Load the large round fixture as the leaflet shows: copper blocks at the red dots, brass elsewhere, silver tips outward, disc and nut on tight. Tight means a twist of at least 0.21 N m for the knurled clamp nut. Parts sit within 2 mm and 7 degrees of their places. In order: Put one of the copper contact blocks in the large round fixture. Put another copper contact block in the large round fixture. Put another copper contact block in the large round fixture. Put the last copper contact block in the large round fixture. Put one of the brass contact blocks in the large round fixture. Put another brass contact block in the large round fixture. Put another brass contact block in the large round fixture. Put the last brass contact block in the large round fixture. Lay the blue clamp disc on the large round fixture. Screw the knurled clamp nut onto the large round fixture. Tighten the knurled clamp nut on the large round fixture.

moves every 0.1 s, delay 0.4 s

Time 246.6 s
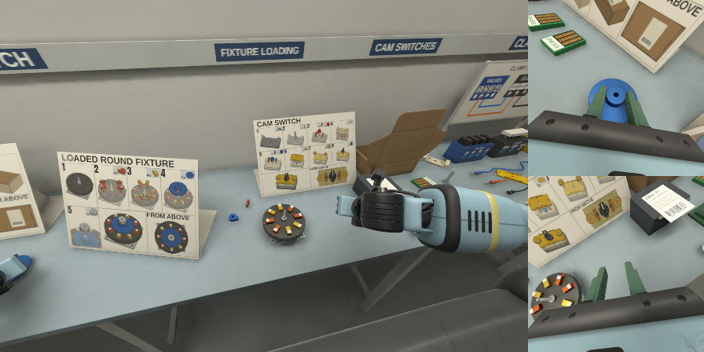C540 R564612349515571569598500479032e628563284 L315637314435555553563501577033e356564221 E488540

L548476510499516500500
L549478509499516499500
L549479508499515499500
L549480508499515499500
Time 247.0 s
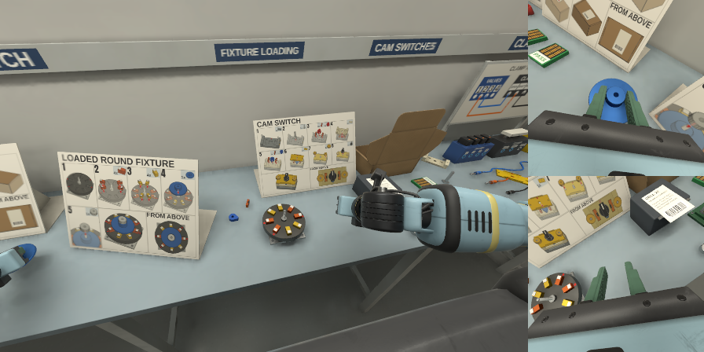C540 R564612349515571569598500479032e628563285 L327625317444552565576501564033e355559214 E488540

L551481509498515499500
L551482508497514499500
L551483507497514499500
L551484507497514499500
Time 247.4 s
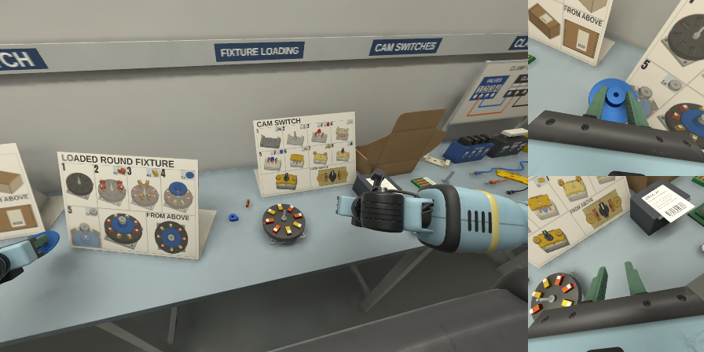C540 R564612349515571569598500479032e628563284 L349615321462554575590502545033e354556210 E488540

L551484506497513499500
L551486505497513500500e501498519
L551487505498513500500e501497521
L551488505498512500500
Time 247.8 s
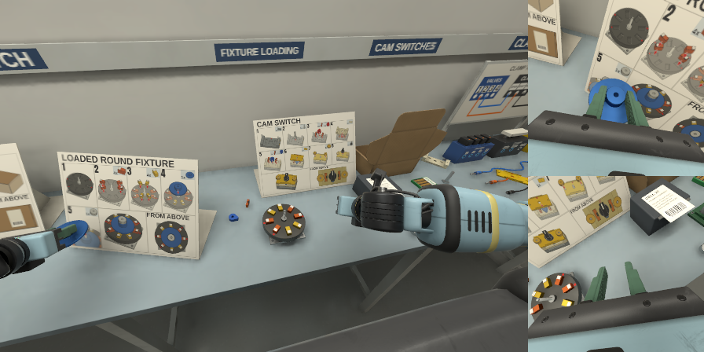C540 R564612349515571569598500479032e628563284 L371607324480558579597501524033e354555213 E488540

L552489505498511500500
L552490505498511500500
L552492504498511500500
L552493504499510500500
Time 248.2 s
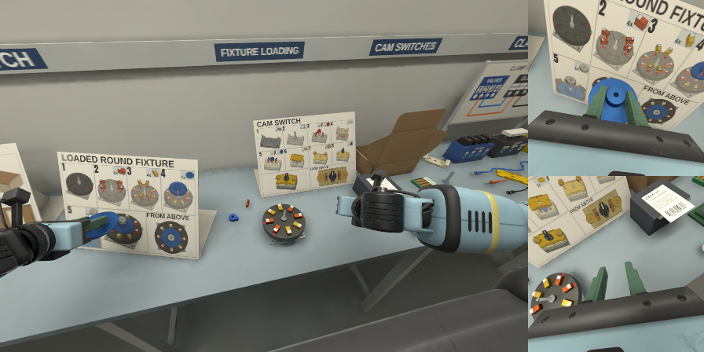C540 R564612349515571569598500479032e628563284 L394601327496561579600501504033e355554220 E488540

L552495504500510500500
L552497504500509500500e516501538
L552498505500509500500
L552500506500509500500
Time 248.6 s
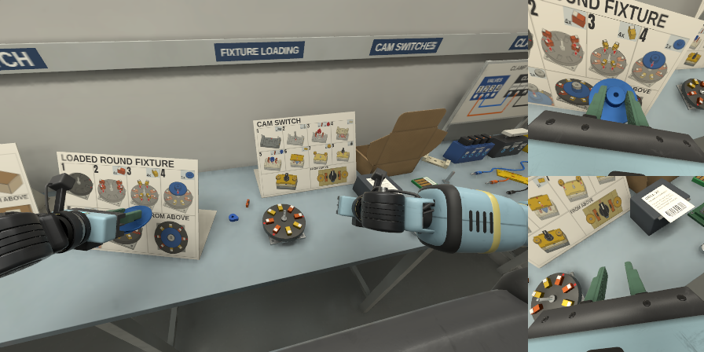C540 R564612349515571569598500479032e628562284 L418596329510564576599501487033e357555234 E488540

L552502507501508499500
L551502508502508499500
L551504508501508499500
L551506509501507499500
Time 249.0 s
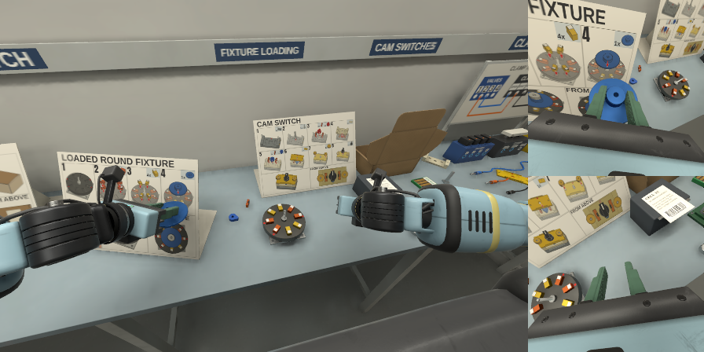C540 R564612349515571569598500479032e628562284 L441595331520564574596501473033e364556251 E488540

L551507510502506499500
L550508511503506499500
L549510512503506499500
L548513512503506499500
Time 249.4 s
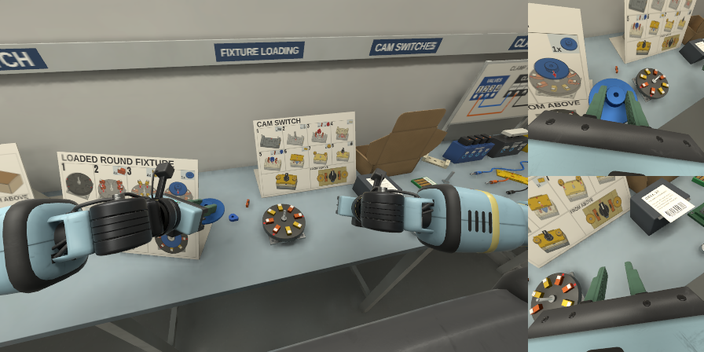C540 R564612349515571569598500479032e628563284 L464596335530563572592500461033e377560267 E488540

L547516513503505498500
L545520513503505498500
L540524512503505498500
L528525509503504498500
